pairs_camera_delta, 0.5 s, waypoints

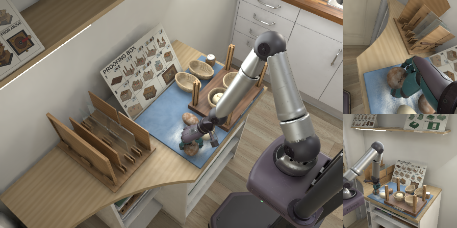R 87 149 1408, 7 56 82, -99 11 1, 44, tips 15 5 124, 15 85 125, 6 44 70, -10 40 62, -21 39 56. Base. Camera 1283, -1 -57 -82

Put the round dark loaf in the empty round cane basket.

position x=+28 y=-83 z=-19 rotation rx=-0.5 ry=+8.6 rz=+2.1 grip=-17 thumb thumb_x=+0 thumb_y=+12 thumb_z=+0 index index_x=+1 index_y=-12 index_z=+0 middle middle_x=+1 middle_y=+0 middle_z=-5 ring ring_x=+0 ring_y=+1 ring_z=-4 little little_x=+0 little_y=+1 little_z=-3 | base forward=+0 left=+0 turn_left=+0.0
